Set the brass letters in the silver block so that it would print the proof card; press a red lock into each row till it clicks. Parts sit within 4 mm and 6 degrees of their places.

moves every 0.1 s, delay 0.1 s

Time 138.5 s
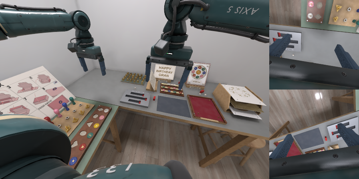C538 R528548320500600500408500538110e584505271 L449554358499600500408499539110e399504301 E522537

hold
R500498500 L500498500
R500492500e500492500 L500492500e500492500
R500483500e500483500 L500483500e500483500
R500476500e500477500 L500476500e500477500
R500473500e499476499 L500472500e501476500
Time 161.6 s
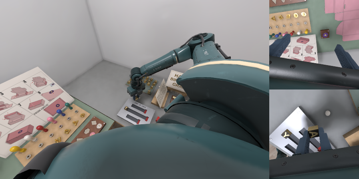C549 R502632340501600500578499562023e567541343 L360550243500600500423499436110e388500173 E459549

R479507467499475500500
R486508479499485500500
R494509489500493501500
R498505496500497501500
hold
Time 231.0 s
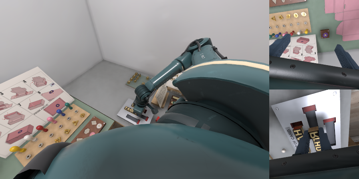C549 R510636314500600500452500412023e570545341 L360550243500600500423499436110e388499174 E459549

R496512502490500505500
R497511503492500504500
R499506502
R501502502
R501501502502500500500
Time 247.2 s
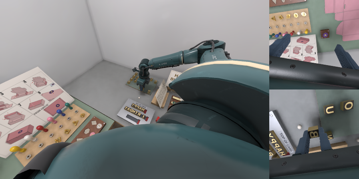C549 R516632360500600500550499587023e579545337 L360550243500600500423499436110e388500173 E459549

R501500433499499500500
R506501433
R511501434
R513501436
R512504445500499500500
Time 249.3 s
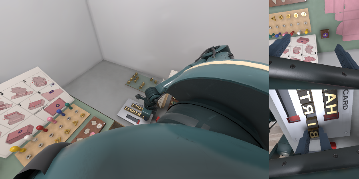C549 R520640309496599490548511587023e585549332 L360550243500600500423499436110e388499173 E459549

R500504500506500497500
R499505500506500497500
R498504500505500498500
R495503502
R492501503501500499500
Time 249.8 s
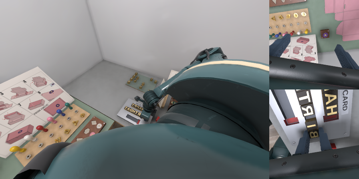C549 R520642309500600498548501588023e581552334 L360550243500600500423499436110e388499174 E459549

R493500504
R495500503
hold
R499500500
hold
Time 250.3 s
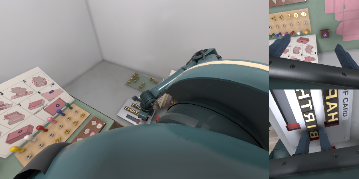C549 R517643311501600499548500588023e578553336 L360550243500600500423499436110e388500174 E459549

hold
R500500500500500500510
R500500500500500500507
hold
hold
R500498500
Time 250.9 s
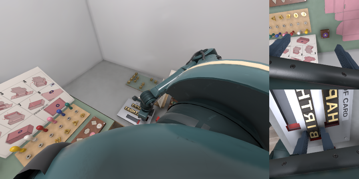C549 R517643311501600499548500588030e578553336 L360550243500600500423499436110e388500174 E459549

R500488500
R501478502
R504474516500499500500
R508476531500498500500
R511481546500497500500
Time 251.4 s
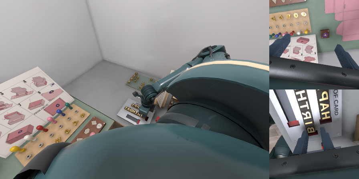C549 R518634315501600499547500588030e582549334 L360550243500600500423499436110e388500174 E459549

R513486554500497500500
R514493558500497500500
R515498562500496501500
R515503562500496501500
R514505559501496500500
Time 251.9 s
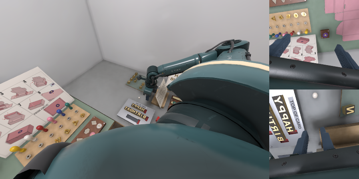C549 R526630344500600499542501591030e591542328 L360550243500600500423499436110e388500174 E459549

R512508552501497500500
R510510543501497500500
R507511527
R503510514
R501506505
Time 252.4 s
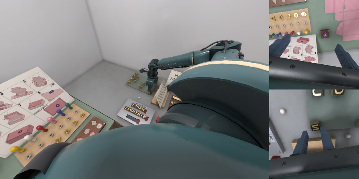C549 R531635366500600500538500593030e587544332 L360550243500600500423499436110e388499173 E459549

hold
hold
hold
R500508499e497498503
R499517498
R499519499
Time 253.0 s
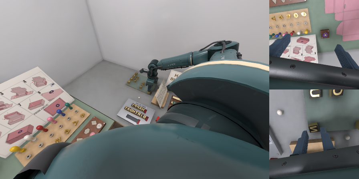C549 R531636367500600500538500593030e586544332 L360550243500600500423499436110e388499174 E459549

R500517499
R500510500
hold
hold
R500500500500500500470
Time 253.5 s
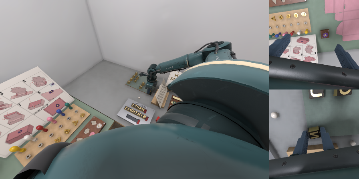C549 R531643366500600500538500593030e583545334 L360550243500600500423499436110e388499174 E459549

hold
hold
hold
hold
hold
R500483500
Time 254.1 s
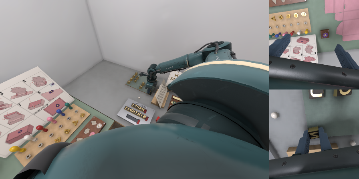C549 R531643366500600500538500593023e583545334 L360550243500600500423499436110e388499174 E459549

R499467499500498500500
R494469492500487500500
R488483483500474500500
R483493476500462500500
R480498473500456500500
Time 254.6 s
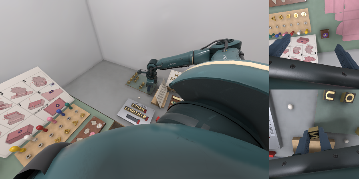C549 R528632362500600500513500599023e587543332 L360550243500600500423499436110e388499174 E459549

R478500470499452500500
R478500469499452500500
R478500469500451500500
R478500469500450500500e485503509
R478500469500451500500e484501510
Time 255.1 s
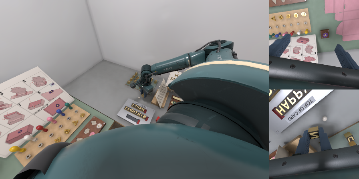C549 R516632346500600500432500573023e583544334 L360550243500600500423499436110e388499174 E459549

R478499469500451500500
R478500469500451500500
R478501469500451500500
R478500468500451500500
R478500469500451500500e470505511
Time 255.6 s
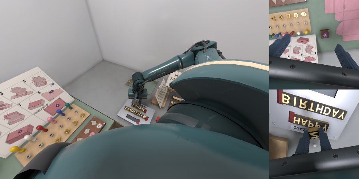C549 R504632330500600500400500492023e574547339 L360550243500600500423499436110e388499174 E459549

R478500470500451500500e467503511
R478501470500453500500e466504510
R481504473500459500500e467504508
R485507479500467500500e472506505
R491508487499478500500
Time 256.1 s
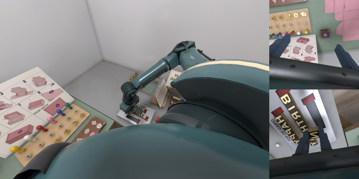C549 R494633315500600500438500421023e557549345 L360550243500600500423499436110e388499174 E459549

R496508493499488500500
R498505498500496500500
R499502499
hold
hold
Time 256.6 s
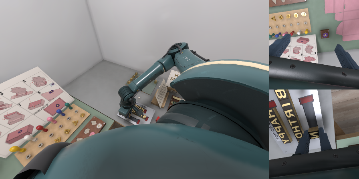C549 R491636312500600500451500413023e552551346 L360550243500600500423499436110e388499174 E459549

R499506501494500503500
R498512502490500505500
R498511503492500504500
R499506502497500502500
R500502501
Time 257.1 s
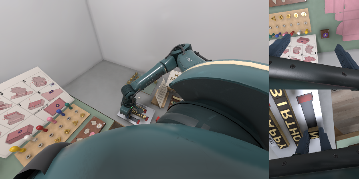C549 R491640313495599490452488413023e555552345 L360550243500600500423499436110e388499173 E459549

R501501502502500500500
R501502501504500498500
R500504499506500497500
R500506499506500496500
R499505499505500497500
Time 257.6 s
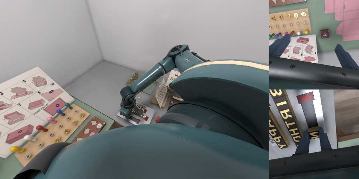C549 R491641313498600496452495413023e553553345 L360550243500600500423499436110e388499174 E459549

R498503500
R498501501
hold
hold
hold
R499500500500500500510
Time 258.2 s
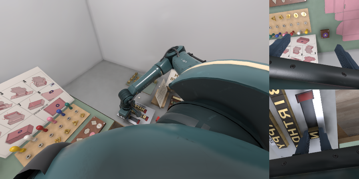C549 R490643313500600499452499412023e550554345 L360550243500600500423499436110e388499174 E459549

R500500500500500500507
R500500500
hold
R500494500
R500483500
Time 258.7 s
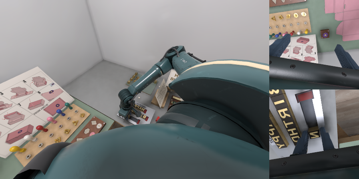C549 R490643313500600499452499412030e550554345 L360550243500600500423499436110e388499174 E459549

R501478509500504501500
R503482524501510502500
R504489541503517504496
R505494553504522504500
R506497559504524504500
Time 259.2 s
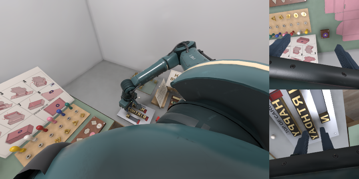C549 R491634326496600502437499422026e558549345 L360550243500600500423499436110e388499174 E459549

R506498562505525505500
R507498563506526504500e513493497
R508498564506526504500e505493499
R508497563507525503500e501496500
R508497563507526502500
